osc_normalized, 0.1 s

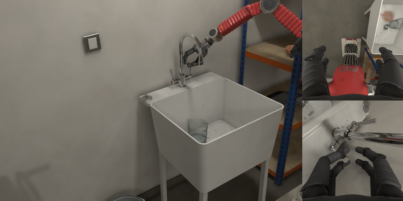R 491 -800 442, 61 -38 -70, 59 -38 71, 13, tips 19 -14 146, 18 15 147, -18 15 147, -18 -15 146. L 471 -27 689, 0 0 -100, 0 -100 0, 126, tips 18 74 147, 18 -74 147, -18 -74 147, -18 74 147. Camera 1497 595 1149, -41 -77 -49, -86 50 -9

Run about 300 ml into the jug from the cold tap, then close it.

[-0.001, 0.017, -0.001, 0.000, 0.000, 0.000, 0.81, 0.000, 0.000, 0.000, 0.000, 0.000, 0.000, 0.000, 0.000, 0.000, 0.000, 0.000, 0.000, 0.000, 0.000, 0.000, 0.000, 0.000, 0.000, -1.00, 0.000, 0.000, 0.000, 0.000, 0.000, 0.000, 0.000, 0.000, 0.000, 0.000, 0.000, 0.000]
